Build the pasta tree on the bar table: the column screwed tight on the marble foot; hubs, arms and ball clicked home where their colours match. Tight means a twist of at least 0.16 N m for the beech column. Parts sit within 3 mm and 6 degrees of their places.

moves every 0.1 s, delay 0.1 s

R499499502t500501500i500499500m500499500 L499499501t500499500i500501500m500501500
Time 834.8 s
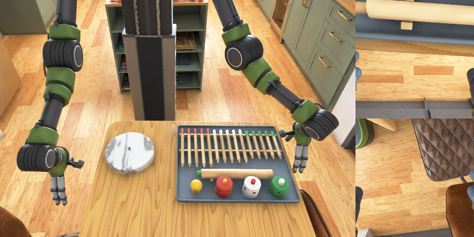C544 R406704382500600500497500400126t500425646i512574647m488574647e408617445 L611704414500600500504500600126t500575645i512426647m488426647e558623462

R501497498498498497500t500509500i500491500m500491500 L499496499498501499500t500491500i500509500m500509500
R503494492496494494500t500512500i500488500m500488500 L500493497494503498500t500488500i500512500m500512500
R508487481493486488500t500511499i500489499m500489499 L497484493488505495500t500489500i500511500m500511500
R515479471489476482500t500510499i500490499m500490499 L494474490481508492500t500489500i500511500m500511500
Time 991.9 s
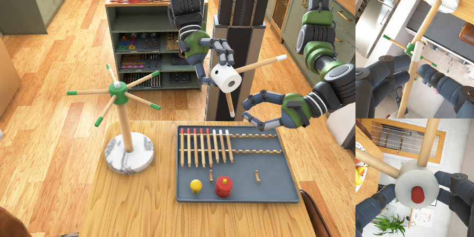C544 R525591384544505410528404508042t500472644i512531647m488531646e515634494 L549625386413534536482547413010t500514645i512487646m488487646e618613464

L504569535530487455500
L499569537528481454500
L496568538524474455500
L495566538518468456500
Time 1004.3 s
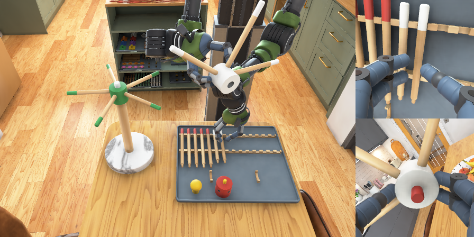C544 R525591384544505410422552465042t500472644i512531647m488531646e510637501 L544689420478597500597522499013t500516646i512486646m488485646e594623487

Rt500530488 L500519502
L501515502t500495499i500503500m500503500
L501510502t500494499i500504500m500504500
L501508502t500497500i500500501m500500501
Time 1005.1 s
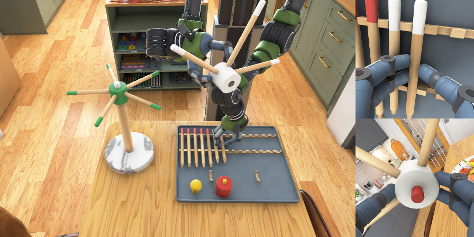C544 R525591384544505410422552465042t500472644i512531647m488531646e510637501 L544697420477597500597523499006t500511644i512488645m488488645e593622486

L501489502t500475485
L500478501501501501500
L499466496503505506500
L499459492506509514500
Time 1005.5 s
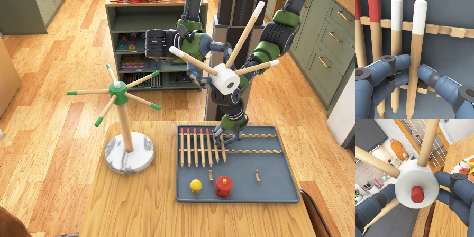C544 R525591383544505410422552465042t500472644i512531647m488531647e510637501 L544694420477597500597523499005t500511644i512488645m488488645e594623487

L498456484509516524500
L497455477510522533500
L496454472506528540500
L496454470500530543500
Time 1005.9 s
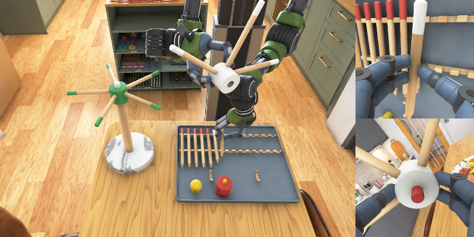C544 R525591384544505410422552465042t500472644i512531647m488531647e510637501 L542681416457589514589544488005t500511644i512488645m488488645e598622482

L495452471492530545500
L495450472485529545500
L496448473478527543500
L496447472473524542500
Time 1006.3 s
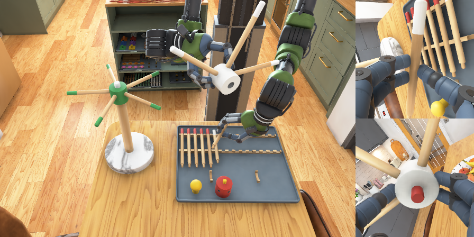C544 R525591383544505410422552465042t500472644i512531647m488531647e510637501 L539665406428561532549578461005t500511644i512488645m488488645e606620475

L495446471468520540500
L495445471465516540500
L495444470462511538500
L495443471461506535500
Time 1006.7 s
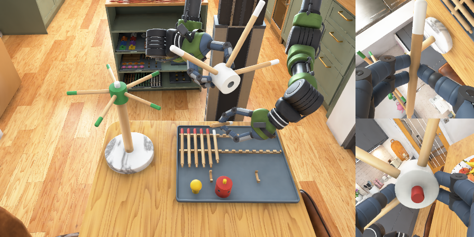C544 R525591384544505410422552465042t500472644i512531647m488531647e510637501 L537647397414535537498570429005t500511644i512488645m488488645e612618471

L495446474465501529500
L496452478472498523500t500476487i500522489m500522489
L497464485482498515500
L498476492490498509500
